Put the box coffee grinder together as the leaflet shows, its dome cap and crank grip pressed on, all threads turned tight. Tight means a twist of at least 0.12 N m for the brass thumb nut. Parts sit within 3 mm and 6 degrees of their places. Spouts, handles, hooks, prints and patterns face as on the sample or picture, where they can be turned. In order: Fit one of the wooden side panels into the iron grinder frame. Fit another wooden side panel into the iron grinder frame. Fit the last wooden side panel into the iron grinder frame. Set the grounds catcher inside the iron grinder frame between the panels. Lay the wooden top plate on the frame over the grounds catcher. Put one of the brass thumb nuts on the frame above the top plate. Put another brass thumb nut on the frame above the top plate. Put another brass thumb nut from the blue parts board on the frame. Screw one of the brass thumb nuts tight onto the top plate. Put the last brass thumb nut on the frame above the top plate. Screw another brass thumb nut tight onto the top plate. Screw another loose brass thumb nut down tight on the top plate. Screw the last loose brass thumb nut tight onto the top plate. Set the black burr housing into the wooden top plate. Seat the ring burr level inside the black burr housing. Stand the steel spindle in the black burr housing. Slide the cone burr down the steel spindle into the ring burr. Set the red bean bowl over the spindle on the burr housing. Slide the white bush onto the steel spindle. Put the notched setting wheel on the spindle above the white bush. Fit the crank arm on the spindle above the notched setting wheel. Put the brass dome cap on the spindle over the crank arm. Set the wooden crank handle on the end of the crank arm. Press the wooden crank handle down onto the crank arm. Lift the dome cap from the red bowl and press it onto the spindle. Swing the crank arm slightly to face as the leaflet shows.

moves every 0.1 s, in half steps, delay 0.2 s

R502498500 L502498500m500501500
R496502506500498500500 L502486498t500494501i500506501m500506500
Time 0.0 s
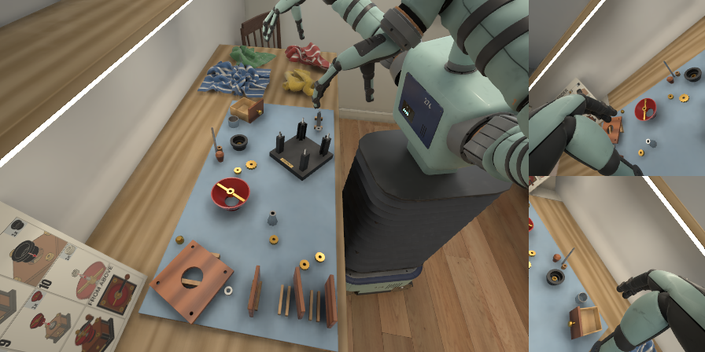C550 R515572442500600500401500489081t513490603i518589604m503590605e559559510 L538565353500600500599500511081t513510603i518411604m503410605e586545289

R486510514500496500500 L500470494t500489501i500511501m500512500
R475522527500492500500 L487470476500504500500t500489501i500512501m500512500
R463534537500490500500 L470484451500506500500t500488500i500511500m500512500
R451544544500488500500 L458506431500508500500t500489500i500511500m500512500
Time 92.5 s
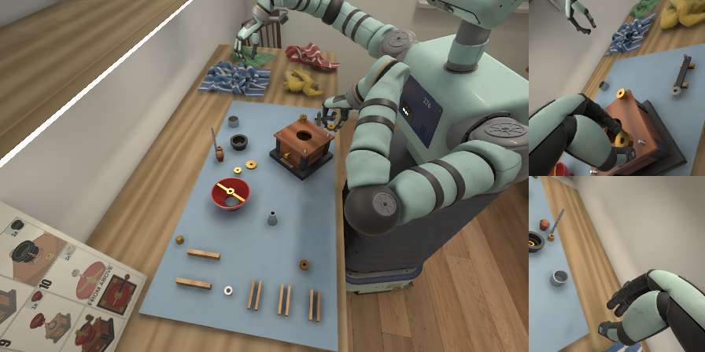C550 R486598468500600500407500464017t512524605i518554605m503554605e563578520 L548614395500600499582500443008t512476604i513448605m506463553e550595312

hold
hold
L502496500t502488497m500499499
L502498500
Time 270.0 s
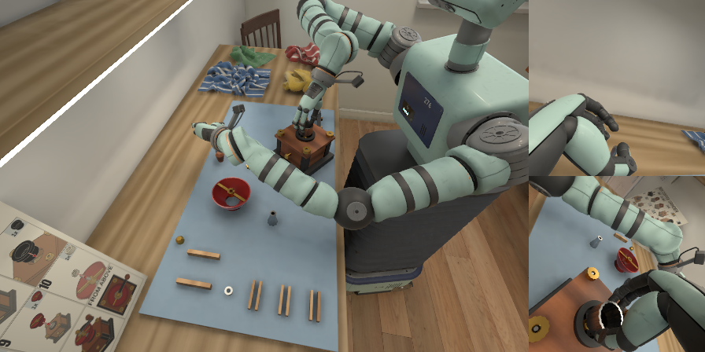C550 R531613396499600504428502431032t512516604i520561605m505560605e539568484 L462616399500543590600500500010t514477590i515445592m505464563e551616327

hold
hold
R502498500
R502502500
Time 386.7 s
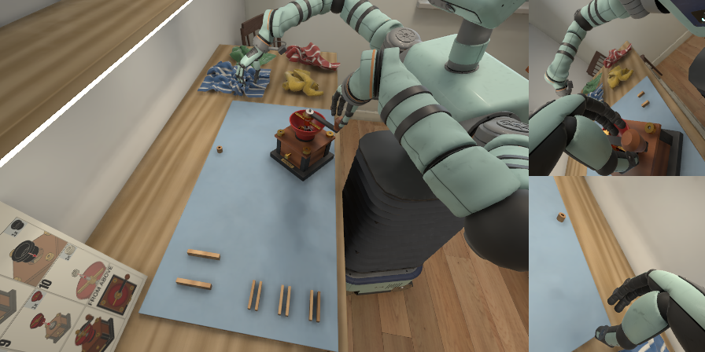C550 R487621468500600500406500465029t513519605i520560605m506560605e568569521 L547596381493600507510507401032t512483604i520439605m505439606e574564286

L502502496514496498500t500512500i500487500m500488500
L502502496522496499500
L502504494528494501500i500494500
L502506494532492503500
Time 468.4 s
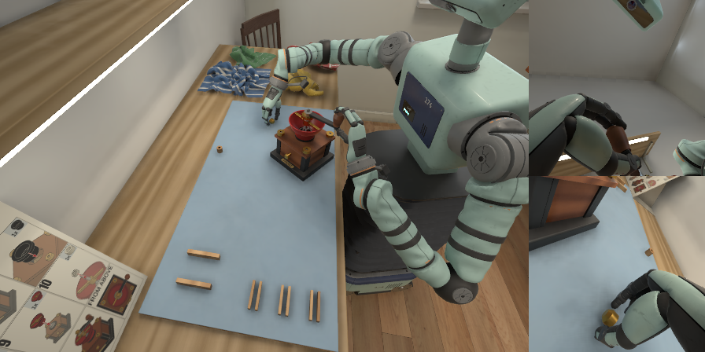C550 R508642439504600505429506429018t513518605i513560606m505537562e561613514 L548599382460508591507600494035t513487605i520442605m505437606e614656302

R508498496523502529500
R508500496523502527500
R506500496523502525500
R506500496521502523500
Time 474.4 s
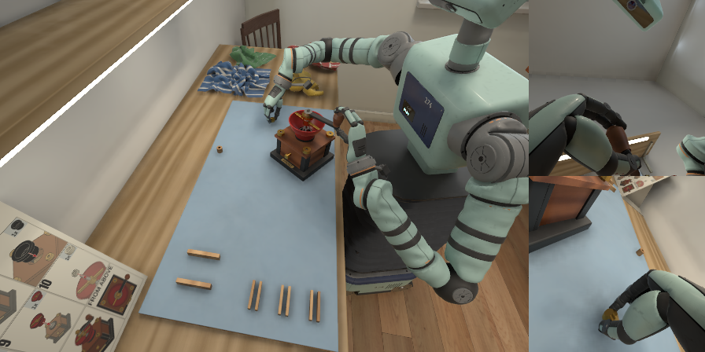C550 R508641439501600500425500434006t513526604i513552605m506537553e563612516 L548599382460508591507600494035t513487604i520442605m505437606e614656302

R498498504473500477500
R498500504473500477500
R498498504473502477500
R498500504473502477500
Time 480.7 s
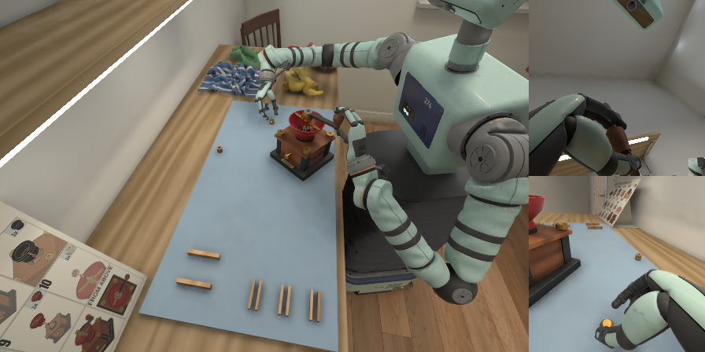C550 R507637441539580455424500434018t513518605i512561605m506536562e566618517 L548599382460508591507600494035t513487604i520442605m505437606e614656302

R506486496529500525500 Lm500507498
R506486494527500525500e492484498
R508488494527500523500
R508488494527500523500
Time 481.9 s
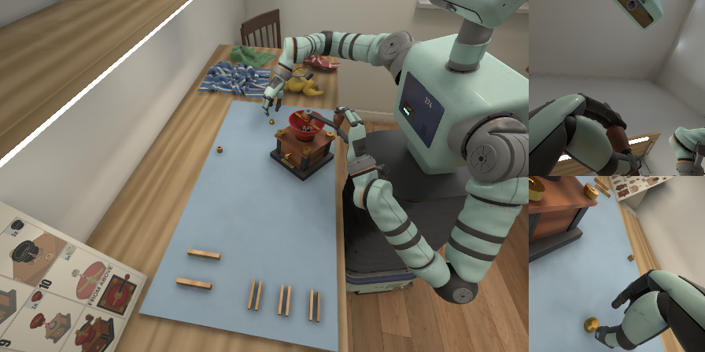C550 R508633440500600500425500434018t513518605i512561605m506536562e561606517 L548599382460508591507600494035t513487605i520442605m505437606e615656302

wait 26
Lt499487498
hold
hold
Lt500487498
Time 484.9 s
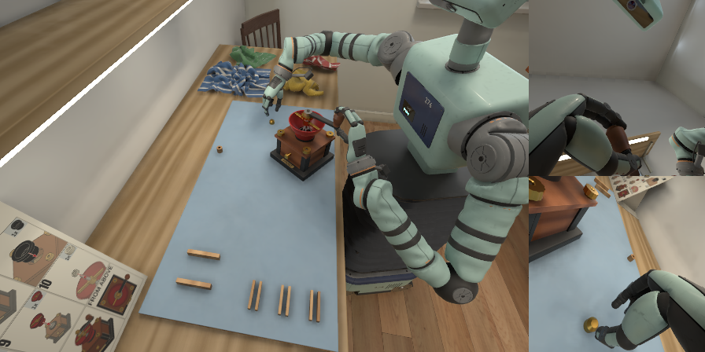C550 R508633440500600500425500434018t513518605i512561605m506536562e561606517 L548599382460508591507600494035t513487605i520442605m505437606e615656302

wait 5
Lt501487498
hold
hold
hold
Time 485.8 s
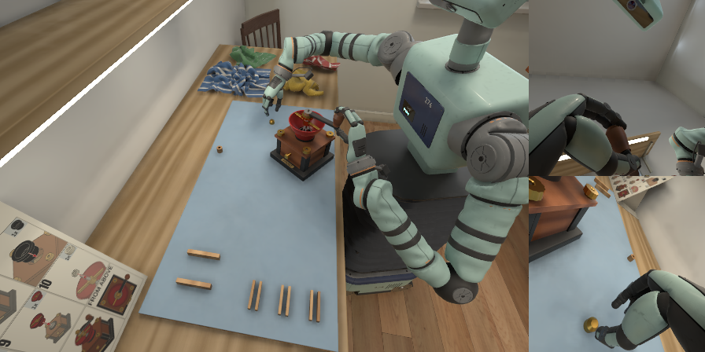C550 R508633440500600500425500434018t513518605i512561605m506536562e561606517 L548599382460508591507600494034t512487604i520442605m505437606e615656302

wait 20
Lm500506499
hold
hold
Lm500507498
hold
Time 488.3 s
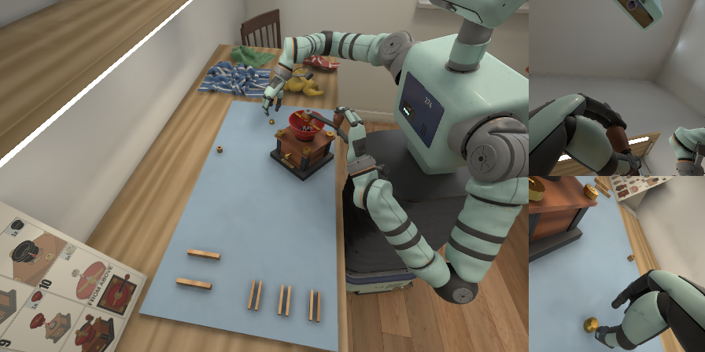C550 R508633440500600500425500434018t513518605i512561605m506536562e561606517 L548599382460508591507600494035t513487605i520442605m505437606e615656302

hold
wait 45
Rt500497501i501504501m499500504
Rt500488501i500513501m499503518
Rt500479500i505522500m498521536
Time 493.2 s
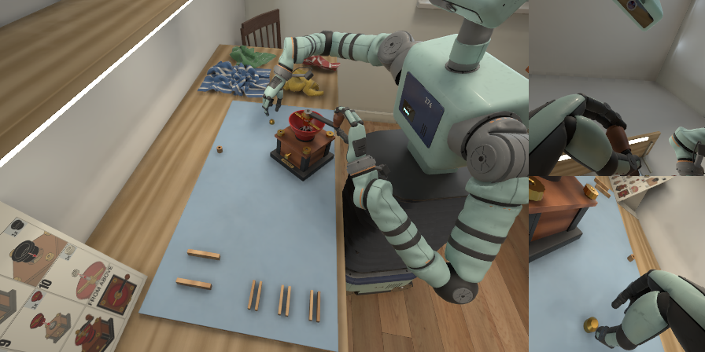C550 R508633440500600500425500434018t513518605i512561605m506536562e561606517 L548599382460508591507600494035t513487605i520442605m505437606e615656302

Rt500475498i504521499m499542539
Ri507516498m500551525
Rm502533508
Rt500496499m502518500
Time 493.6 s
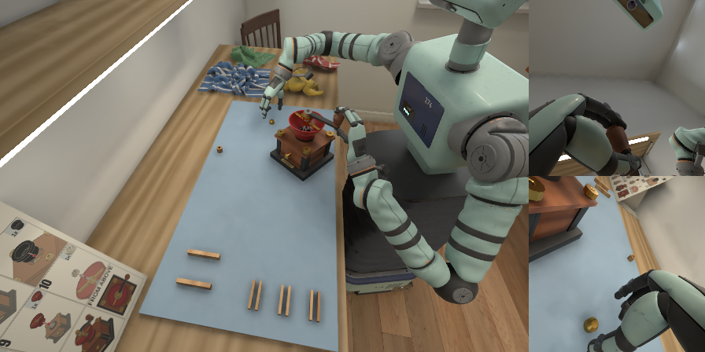C550 R508633440500600500425500434044t513504606i514578606m504545589e561606517 L548599382460508591507600494035t513487605i520442605m505437606e615656302

Rm501506499
hold
Lm500506499
hold
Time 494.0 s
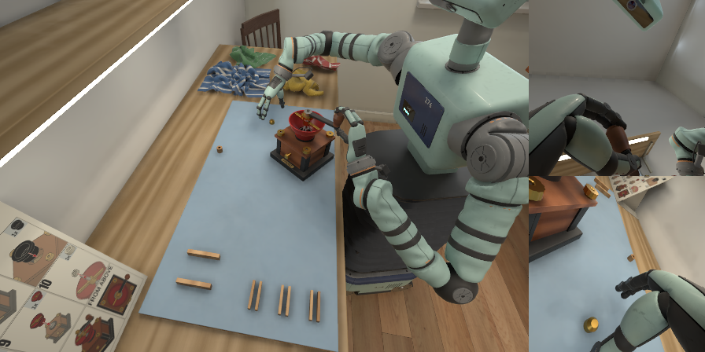C550 R508633440500600500425500434081t513490603i520588605m505589606e561606517 L548599382460508591507600494035t513487605i520442605m505437606e615656302

hold
hold
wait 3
R502482500t500503501i500496501m500496500
R502466500500498500500t500509501i500490501m500491500
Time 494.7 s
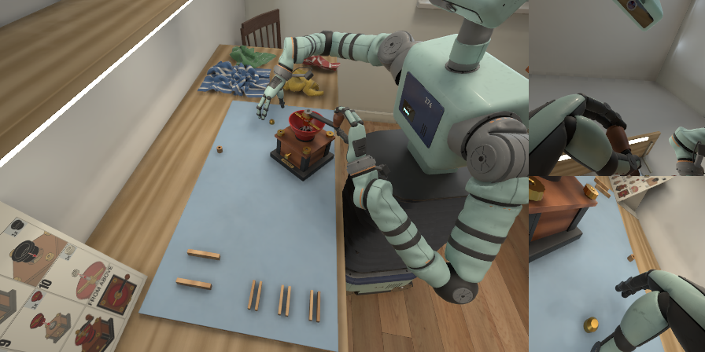C550 R508633440500600500425500434081t513490603i520588605m505590605e561606517 L548599382460508591507600494035t513487605i520442605m505437606e615656302

R502458500500492500500t500511501i500489500m500488500
R502466500500488500500t500512500m500488500
R502506500500490500500t500511500i500493499m500488500 Li499504499
R502546500500494500500t500511500i500489500m500488500
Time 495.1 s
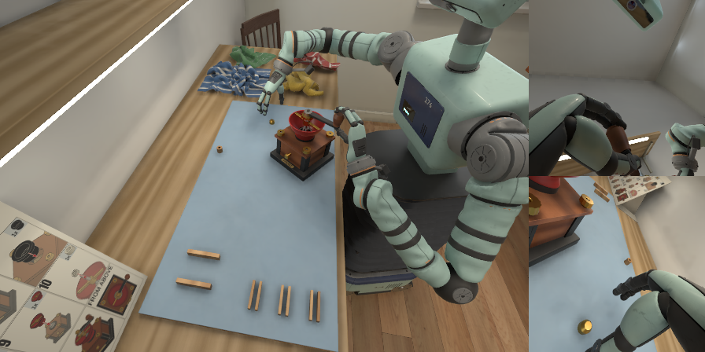C550 R508627440500600500426500432070t513497605i520578606m505582605e561603517 L548599382460508591507600494035t513487605i520442605m505437606e615656302

R502550500500496500500t500513500i500488500m500488500
R502534502t500503500i500496500m500496500e506532496
R504516500t501508499i500498499m500497499e504520496
Rt500500499i500498500m500498500
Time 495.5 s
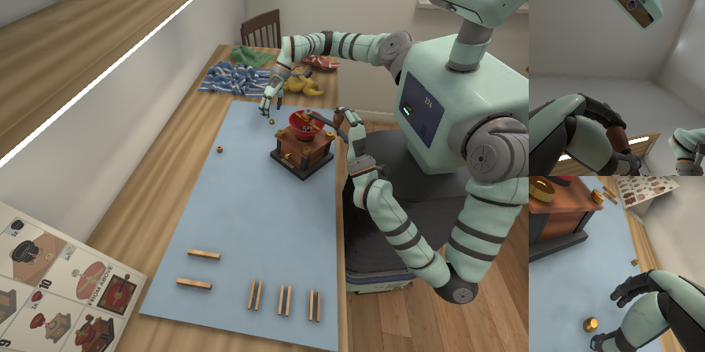C550 R507634440500600500430500428044t513511605i520567605m505567605e562607517 L548599382460508591507600494035t513487604i520442605m505437606e615656302

Rt500504500i500495500m500496500
Rt500504500i500498500m500498500
Rt501516497i499493499m500493498
Rt499500500i500499500m500499500
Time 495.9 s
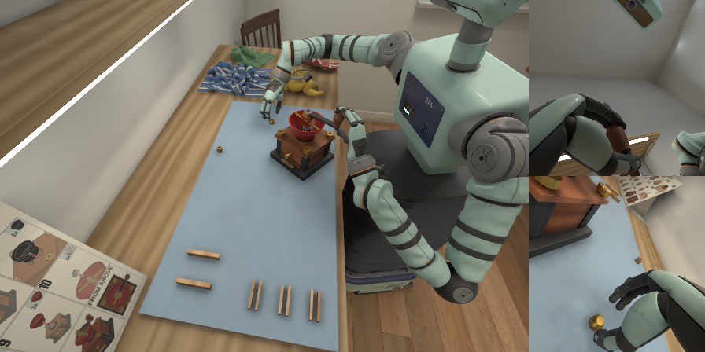C550 R508636440500600500431500428036t513515604i520564605m505564605e562609517 L548599382460508591507600494035t513487604i520442605m505437606e615656303

Rt500508498i500494499m500495499
Rt499494501i501501500m500502501
Rt500496501
Ri500503501
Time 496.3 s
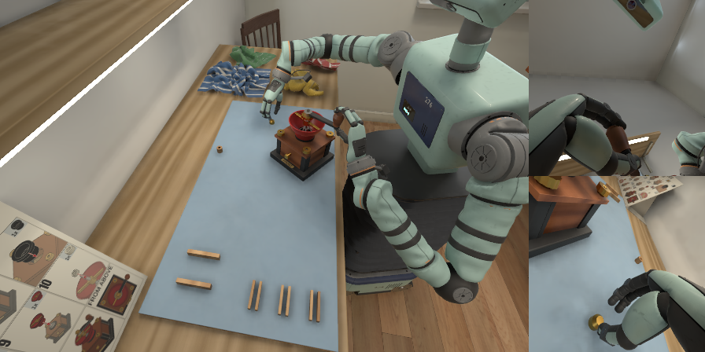C550 R508636440500600500430500428022t513523603i520558605m505558604e562609517 L548599382460508591507600494035t513487604i520442605m505437606e615656302

hold
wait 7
Lm499507498
hold
Lm500507498
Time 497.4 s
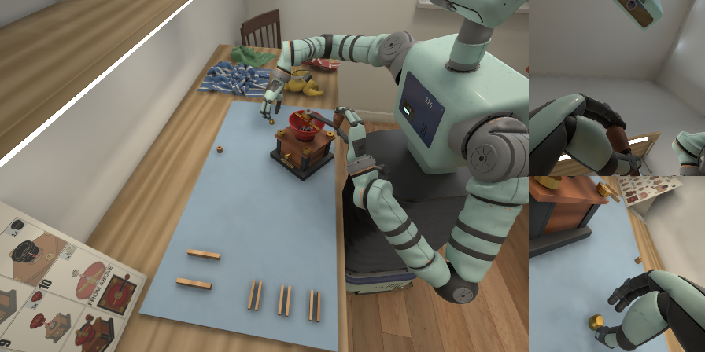C550 R508636440500600500430500428030t513518604i520561605m505561605e562609517 L548599382460508591507600494035t513487604i520442605m505437606e615656302

hold
hold
hold
hold
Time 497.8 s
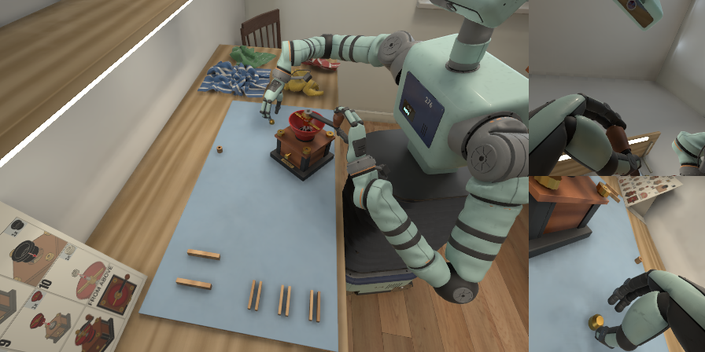C550 R508636440500600500430500428030t513518604i520561605m505561605e562609517 L548599382460508591507600494035t513487604i520442605m505437606e615656302

hold
Lt500487498
hold
hold
hold
hold
hold
hold
Li500504499
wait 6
R502512500
R502524500t500503500i500497500m500498500
R502528500t500505500i500495500m500495500
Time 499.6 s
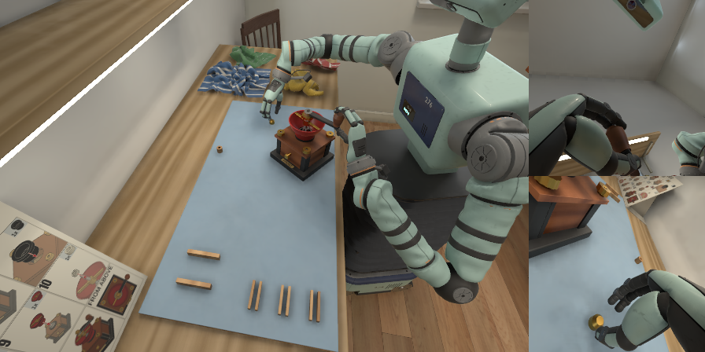C550 R508636440500600500430500428030t513518604i520561605m505561605e562609517 L548599382460508591507600494035t513487604i520442605m505437606e615656302

R502526500t500505500i500495500
R502514500t500504500i500495500m500495500
Rt500504500i500495500m500495500
Ri500495500m500495500
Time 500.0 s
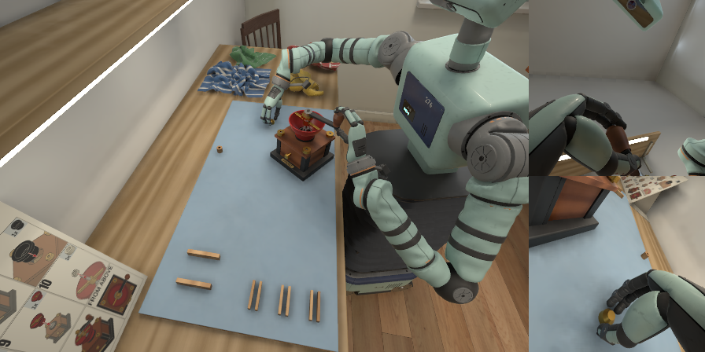C550 R508643440500600500431500428021t513523604i520556605m505556605e564613517 L548599382460508591507600494035t513487604i520442605m505437606e615656302

Rt500504500i500494500m500495500
Rt500499500i500499500m500495500
Rt500501500i500498500m500499500
Rt501512497i499494498m500496498
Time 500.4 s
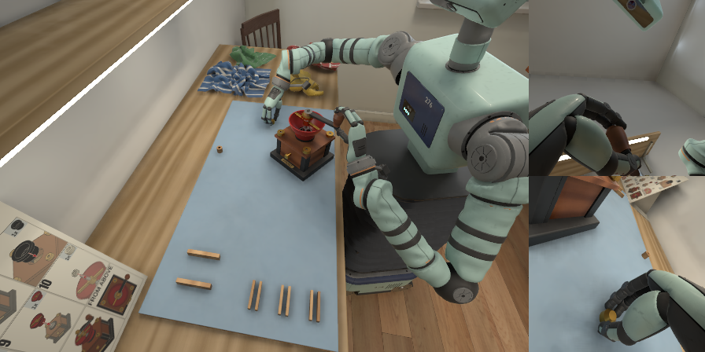C550 R508643440500600500430500428014t513525605i520552606m505551605e564613517 L548599382460508591507600494035t513487604i520442605m505437606e615656302

Rt502523492i498489496m500492496
Rm499492496
Rt502521492i498488496m499490495
hold
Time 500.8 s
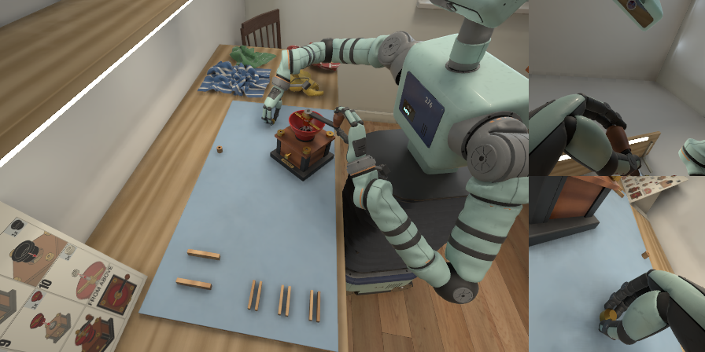C550 R508643440500600500430500428011t513527604i520550606m506550605e564613517 L548599382460508591507600494035t513487604i520442605m505437606e615656302

Rt502519493
hold
hold
hold
